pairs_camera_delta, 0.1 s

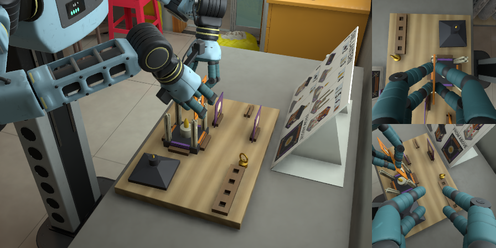R 27 -46 884, 42 41 81, 69 44 -58, 25, tips 19 -20 131, 19 21 131, -19 23 131, -19 -23 131. L 35 -89 1058, -13 96 25, -94 -20 29, 0, tips 19 7 130, 19 -6 131, -19 -7 130, -19 7 130. Base. Camera 798, -3 -78 -62

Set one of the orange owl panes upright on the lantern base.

R: position x=+0 y=+0 z=+0 thumb thumb_x=+0 thumb_y=+0 thumb_z=+0 index index_x=+0 index_y=+0 index_z=+0 middle middle_x=+0 middle_y=+0 middle_z=+0 ring ring_x=+0 ring_y=+0 ring_z=+0 | L: position x=+0 y=+18 z=+15 thumb thumb_x=+0 thumb_y=-14 thumb_z=-7 index index_x=+0 index_y=+24 index_z=-15 middle middle_x=+0 middle_y=+22 middle_z=-13 ring ring_x=+0 ring_y=-22 ring_z=-12 | base forward=+0 left=+0 turn_left=+0.0
